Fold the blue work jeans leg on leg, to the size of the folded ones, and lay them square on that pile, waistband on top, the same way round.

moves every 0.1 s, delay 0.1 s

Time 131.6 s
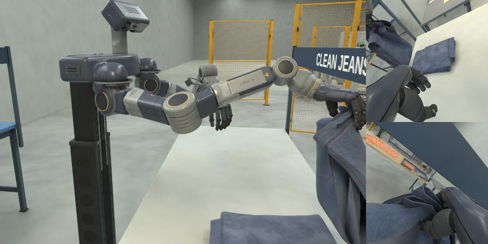C514 R615549447540591485584458467010t515535624i523559627m506559627r487555621l473551609e498541452 L534576546500600500465500594037t515479624i521427626m504427626r488427622l472425609e521566637

hold
L498499502
hold
hold
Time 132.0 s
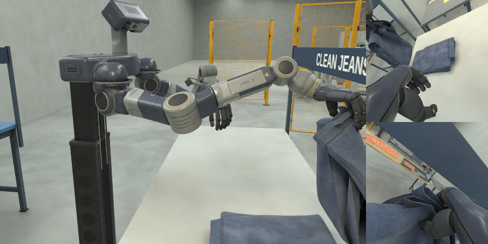C514 R615549447540591485584458467010t515535624i523559627m506559627r487555621l473551609e498541452 L534576547500600500465500594037t515479624i521427626m504427626r488427622l472425609e521566637

hold
hold
R500504504
R501512506
R499516506
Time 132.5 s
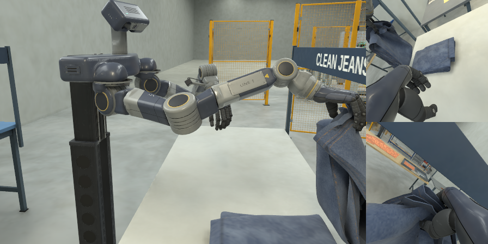C514 R615553447539591485584458467010t515535624i523559627m506559627r487555621l473551609e498543452 L534575547500600500465500594037t515479624i521427626m504427626r488427622l472425609e521566637

R497515506
R493514504499500499500
R489514503499500498500
R485510502500500497500
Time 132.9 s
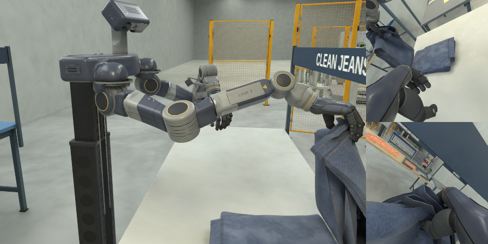C514 R614560449541590484584456468010t515535624i523559627m506559627r487555621l473551609e496549450 L534576547500600500465500594037t515479624i521427626m504427626r488427622l472425609e521566637

R482507503500499498500
R480505504499498498500
R480505504499498498500e485511489
R481505504499499498500e485510490
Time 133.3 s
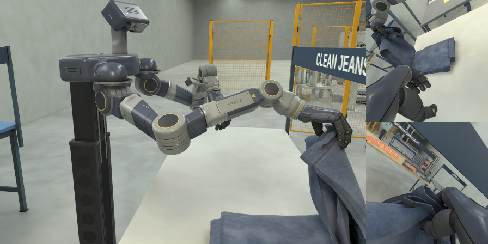C514 R606564450544588484583453470010t515535624i523559627m506559627r487555621l473551609e489555444 L534575547500600500465500594037t515479624i521427626m504427626r488427622l472425609e521566637

R481506504499499498500e485510491
R481506504499498498500
R481506503499498498500
R481507503499498497500
